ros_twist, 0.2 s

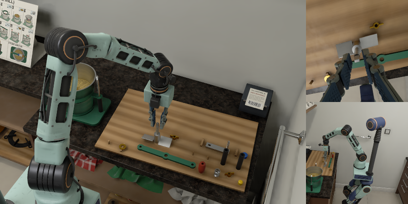R 470 -153 943, 0 0 -100, 4 -100 0, 24. Base. Camera -432 -477 2013, 66 25 -71, 38 -92 2

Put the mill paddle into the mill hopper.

twist: {linear: {x: 0.000, y: 0.001, z: -0.002}, angular: {x: 0.00, y: 0.00, z: 0.00}}
gripper: {position: 0.000}
cmd_vel: {linear: {x: 0.000, y: 0.000}, angular: {z: 0.00}}
